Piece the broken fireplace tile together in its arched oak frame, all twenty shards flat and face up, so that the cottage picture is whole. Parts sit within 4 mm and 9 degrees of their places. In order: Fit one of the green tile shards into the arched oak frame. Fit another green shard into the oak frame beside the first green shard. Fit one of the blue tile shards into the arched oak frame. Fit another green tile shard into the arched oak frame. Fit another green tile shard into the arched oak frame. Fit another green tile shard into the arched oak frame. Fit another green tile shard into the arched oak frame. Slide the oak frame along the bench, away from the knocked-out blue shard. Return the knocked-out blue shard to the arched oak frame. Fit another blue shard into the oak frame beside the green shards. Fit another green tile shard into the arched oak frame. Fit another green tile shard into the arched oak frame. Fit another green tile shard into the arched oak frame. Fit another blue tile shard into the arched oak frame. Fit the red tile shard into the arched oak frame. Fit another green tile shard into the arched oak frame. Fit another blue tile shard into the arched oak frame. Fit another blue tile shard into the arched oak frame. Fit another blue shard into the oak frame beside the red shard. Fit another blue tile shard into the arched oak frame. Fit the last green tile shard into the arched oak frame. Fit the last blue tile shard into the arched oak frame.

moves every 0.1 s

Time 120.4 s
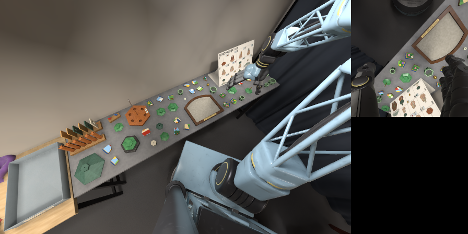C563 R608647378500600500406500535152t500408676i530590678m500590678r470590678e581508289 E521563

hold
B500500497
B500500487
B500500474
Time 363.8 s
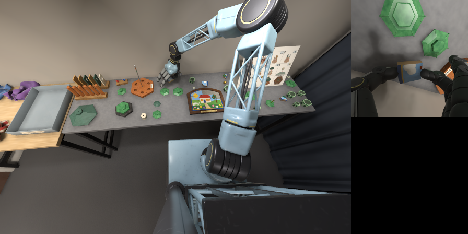C563 R487682430479598503419484444046t500464659i530597676m500533661r470597675e569545363 E498563

R513499431498502501500
R513502429
R513506429498501501500
R513509429497501501500
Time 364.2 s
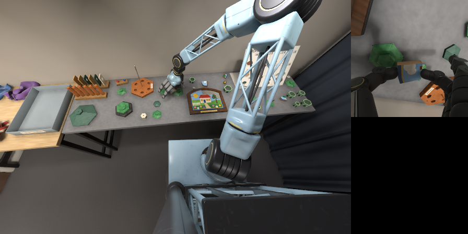C563 R493683402478597503417483446046t500464659i530597676m500533661r470597675e571532350 E498563

R513513432
R511515438498501500500
R509516452498501500500
R505516471
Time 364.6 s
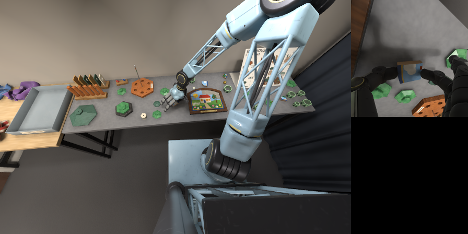C563 R497688377477597502417481448046t500464659i530597676m500533661r470597675e567525342 E498563

R503516487
R501516496499500500500
R500513499
R500510500
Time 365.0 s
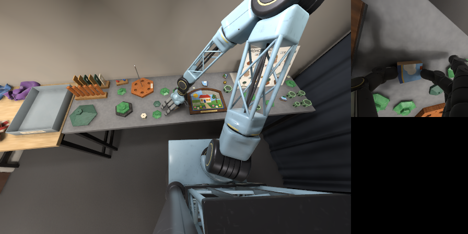C563 R498695373477597500416480449046t500464659i530597676m500533661r470597675e564527346 E498563

R500506500
R500504500
hold
hold
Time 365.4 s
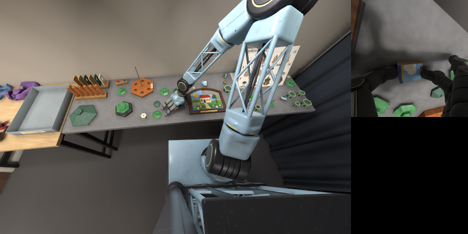C563 R498697373477597500416480449046t500464659i530597676m500533661r470597675e562528347 E498563

Rt500501500m500498499
Rt500500501m500499500
Rt500499501m500500501
Rm500500501
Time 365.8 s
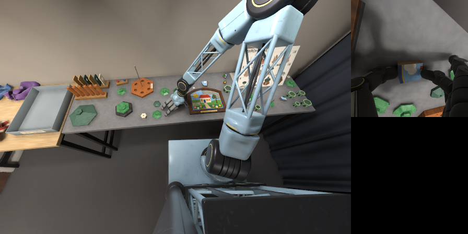C563 R498697373477597500416480449047t500464659i530597676m500534662r470597675e562528347 E498563

R500501500
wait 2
R500498500
R500493500t500499501
R500482500
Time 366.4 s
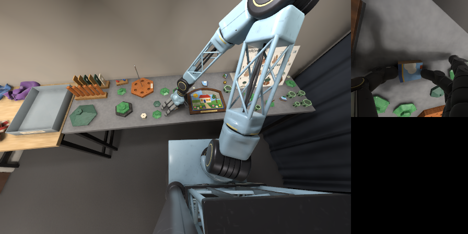C563 R498696373477597500416480449047t500464660i530597676m500534662r470597675e563527346 E498563

R500474500500501500500i500508496r500508496
R500479500499505500500t500499500i500517490m500501500r500518490
R499492500498511499500i500520487r500520488
R498500500496522498500i500518487r500516489
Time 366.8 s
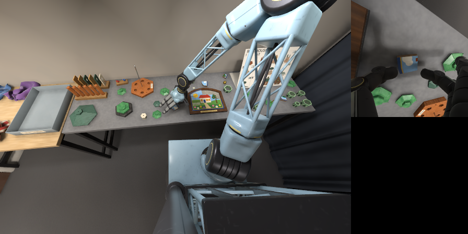C563 R498688373477597501413480455048t500463660i530611668m500534662r470612667e565523340 E498563

R498501499494533497500i500512491m500501500r500511491
R498501498492539497500i500507494r500507494
R498501500491541498500i500503497r500505496
R498501500491542499500i500501499
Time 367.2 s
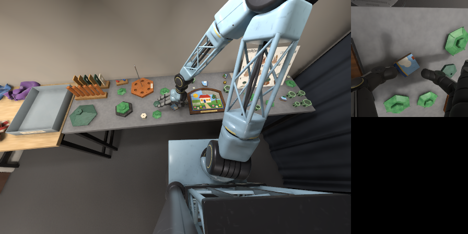C563 R497689373481598501402481507050t500463660i530621660m500535662r470623658e554520337 E498563

R498500499492542500500i500503497r500501499
R498500499492541502500i500503497
R499501499493538503500i500505496
R500501500495528503500r500503497
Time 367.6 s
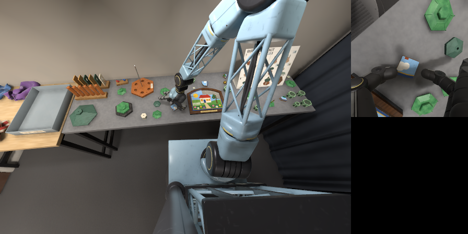C563 R496689373480598501424483562050t500463660i530620661m500535662r470621660e549518336 E498563

R500500499497516502500i500505496
R500500500499507501500i500504496
R500500500i500502498
R499500499500500500500
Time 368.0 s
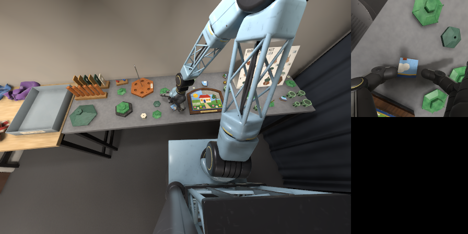C563 R496689373478598502434484574050t500463660i530625657m500535662r470622660e549518336 E498563

Rr500504496
hold
hold
R499507501500501500500r500503497
R498513501
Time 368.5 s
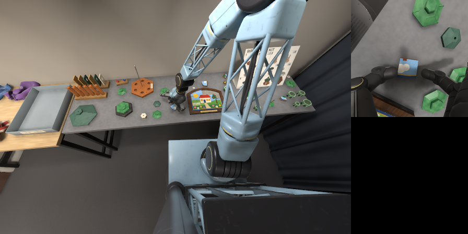C563 R496690373478598502435484574050t500463660i530625657m500535662r470622660e548519337 E498563

R498516501500501500500
R500514500
R500511499r500503497
R500508500
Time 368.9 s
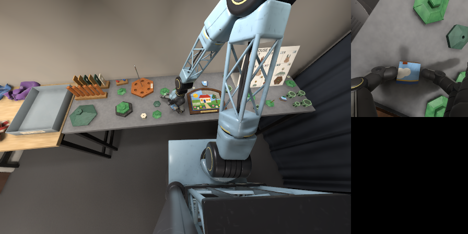C563 R496696373478598502435484575050t500463660i530625657m500535662r470621661e546523342 E498563

hold
Rr500503497
Rt500501498m500499498r500505496
Rt500505498m500495498
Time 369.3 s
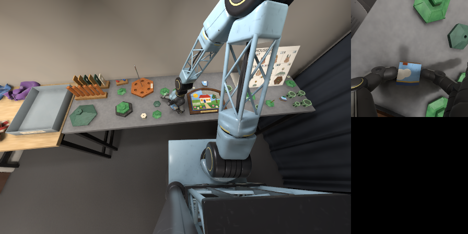C563 R496697373478598502435484575048t500463659i530625657m500534661r470621661e546523342 E498563

Rt500508498m500492498
Rt500510499m500490499
Rt500500499i500498502m500498499r500501499
Rt500501498i500493506m500495497r500497502
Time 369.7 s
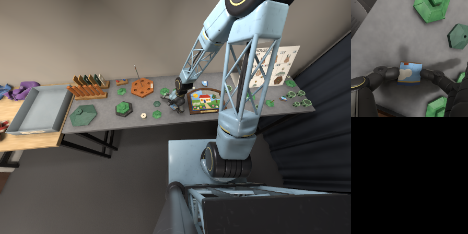C563 R496697373478598503435483575043t500466658i530624657m500532661r470622659e546523342 E498563

Ri500493506r500493506
R500498500t500505499i500492506m500492497r500492506
R500495500t500505499i500492506r500494504
R500491500i500492506r500495503
